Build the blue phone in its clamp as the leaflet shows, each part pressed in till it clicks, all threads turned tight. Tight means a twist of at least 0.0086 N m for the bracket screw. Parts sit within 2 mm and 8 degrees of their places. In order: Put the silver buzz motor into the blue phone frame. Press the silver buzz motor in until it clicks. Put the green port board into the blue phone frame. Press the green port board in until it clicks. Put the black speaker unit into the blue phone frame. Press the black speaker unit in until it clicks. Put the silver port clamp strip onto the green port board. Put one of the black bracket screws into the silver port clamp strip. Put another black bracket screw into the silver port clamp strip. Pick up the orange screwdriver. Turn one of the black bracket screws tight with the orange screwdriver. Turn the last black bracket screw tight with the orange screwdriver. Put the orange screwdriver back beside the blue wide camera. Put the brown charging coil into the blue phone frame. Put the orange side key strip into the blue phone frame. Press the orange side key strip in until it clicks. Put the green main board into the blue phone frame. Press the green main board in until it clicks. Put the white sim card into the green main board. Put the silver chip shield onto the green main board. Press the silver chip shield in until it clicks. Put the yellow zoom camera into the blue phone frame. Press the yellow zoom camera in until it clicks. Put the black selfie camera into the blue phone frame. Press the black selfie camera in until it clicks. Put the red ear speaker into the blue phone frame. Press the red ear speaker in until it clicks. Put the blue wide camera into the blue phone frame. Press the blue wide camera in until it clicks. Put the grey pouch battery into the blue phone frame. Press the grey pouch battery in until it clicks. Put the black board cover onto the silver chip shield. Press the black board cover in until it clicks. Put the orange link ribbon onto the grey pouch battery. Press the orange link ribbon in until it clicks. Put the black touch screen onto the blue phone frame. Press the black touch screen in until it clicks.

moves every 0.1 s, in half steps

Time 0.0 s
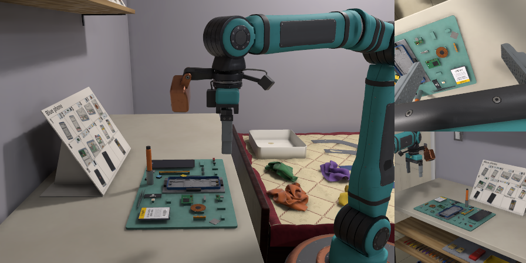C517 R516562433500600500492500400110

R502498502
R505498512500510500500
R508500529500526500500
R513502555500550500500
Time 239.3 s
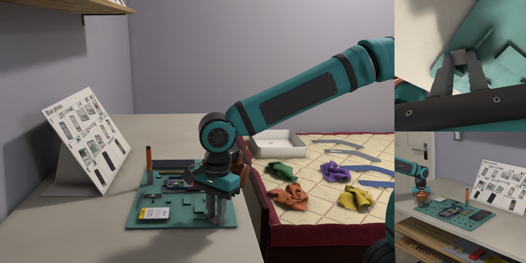C517 R511615441500600500424500565020

R503472500
R503468500
R500472503501498502500
R490480519500492500500
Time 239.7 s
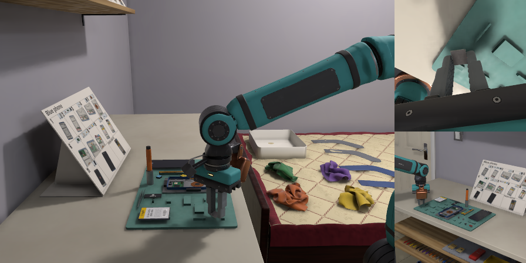C517 R511611441500600500424500565020

R479486539500482500500
R461490569500470500500
R448492589500462500500
R441492603501456502500
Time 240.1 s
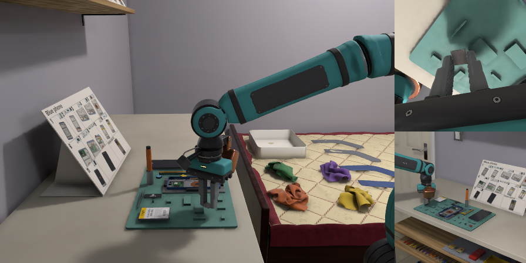C517 R507609449500600500417500555020

R440494608501454502500
R440494609501452502500
R439496610502452499500
R439500609502452499500
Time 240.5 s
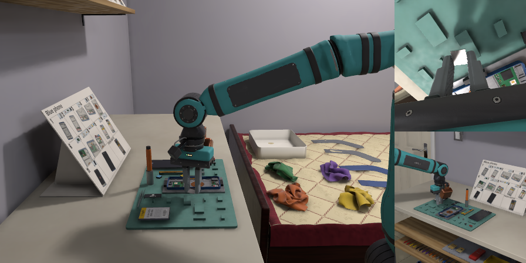C517 R494608470500600499404500527020

R440502606502454501500
R449504592502462502500
R463502571502470502500
R479500542
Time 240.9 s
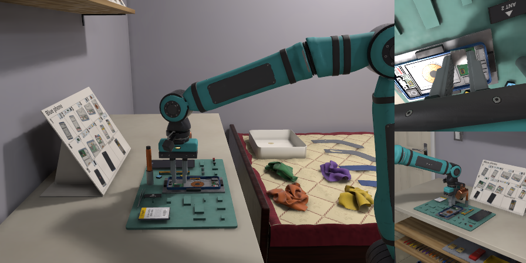C517 R485609487500600500400500502020

hold
hold
hold
hold
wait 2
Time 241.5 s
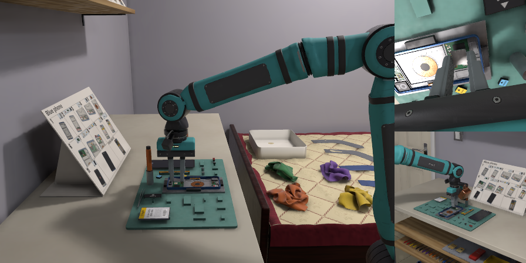C517 R484609489500600500400500499020

R500498498500498500500
hold
hold
R502496498
hold
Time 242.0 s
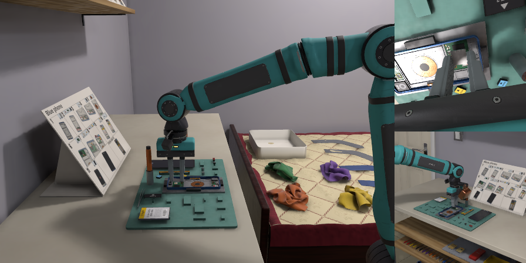C517 R483609489500600500400500499020

hold
hold
R502510498
R502520498
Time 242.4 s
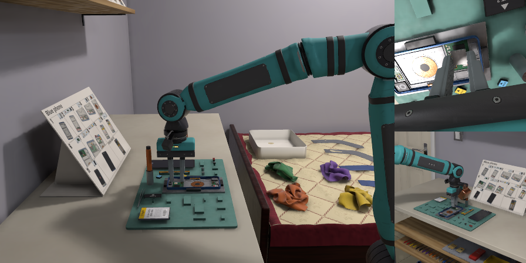C517 R484610489500600500400500499020

R502524498
R500516498
hold
R502502498500500500504
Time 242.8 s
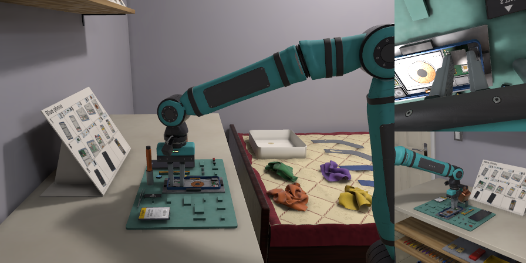C517 R483613489500600500400500499020

hold
R502498500
R502492500
R500490500
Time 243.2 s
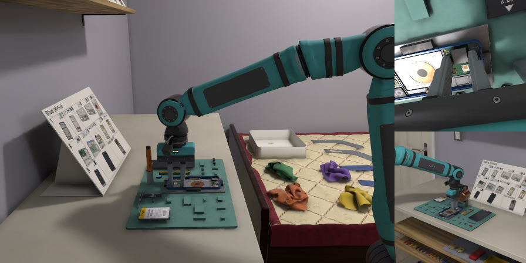C517 R483613489500600500400500499024

R502490498
hold
hold
R502498500500500500476
